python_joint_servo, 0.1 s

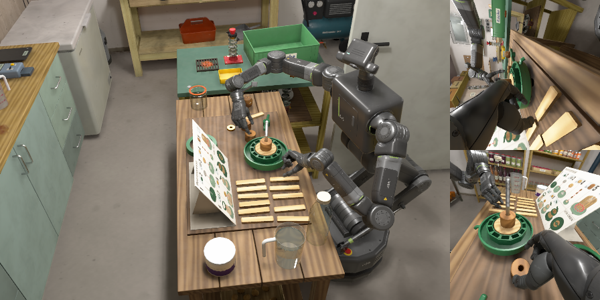R joints 90 64 -81 92 126 -70 -26, 465 -243 95, -37 25 -90, 56 83 0, 42, tips 15 7 124, 15 85 125, 6 43 74, -10 40 66, -21 39 60. L joints 41 39 -33 131 66 -70 -60, 426 68 70, 64 -20 -74, 30 95 0, 16, tips 15 -25 125, 15 -69 125, 6 -44 74, -10 -41 66, -22 -39 60. Torso joints 195. Base. Camera 1033 1177 1286, -22 -72 -66, -95 32 -4
right.servo_j([1.569, 1.116, -1.412, 1.611, 2.194, -1.222, -0.452])
right.gripper.move(0.042)
right.move_thumb(0.015, 0.007, 0.124)
right.move_index(0.015, 0.085, 0.125)
right.move_middle(0.006, 0.043, 0.074)
right.move_ring(-0.010, 0.040, 0.066)
right.move_little(-0.021, 0.039, 0.060)
left.servo_j([0.708, 0.688, -0.573, 2.293, 1.157, -1.217, -1.053])
left.gripper.move(0.016)
left.move_thumb(0.015, -0.025, 0.125)
left.move_index(0.015, -0.069, 0.125)
left.move_middle(0.006, -0.044, 0.074)
left.move_ring(-0.010, -0.041, 0.066)
left.move_little(-0.022, -0.039, 0.060)
torso.move(0.195)
base.move(0.000, 0.000, 0.000)

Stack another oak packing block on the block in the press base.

right.servo_j([1.557, 1.101, -1.407, 1.568, 2.211, -1.270, -0.522])
right.move_index(0.015, 0.086, 0.125)
left.move_index(0.015, -0.069, 0.126)
